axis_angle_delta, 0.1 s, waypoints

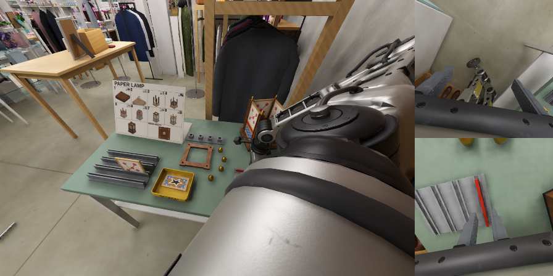R 162 -446 58, 0 0 -100, 52 -86 0, 24. L 240 400 331, 0 0 -100, 79 -62 0, 110. Base. Head -50 45. Camera 92 -62 573, 46 -54 -71, -77 -64 0

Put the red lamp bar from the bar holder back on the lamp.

right position: -0.1 -0.1 -2.5
left position: -0.1 0.0 0.0
base: 0.0 0.0 0.0
head: 0.2 0.0
